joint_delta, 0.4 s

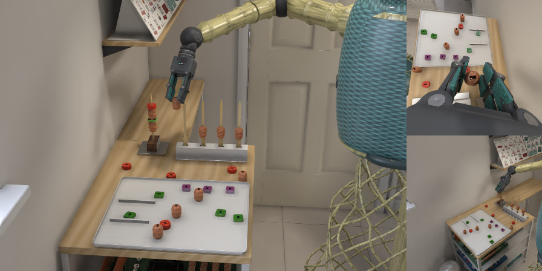R joints 92 47 81 104 109 48 -32, 766 -59 306, 11 61 -78, 99 -16 1, 32. Torso joints 820. Base. Camera 213 1756 1049, 22 -88 -43, -97 -24 0

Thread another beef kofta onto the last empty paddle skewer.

R492569518508507524481490 T504
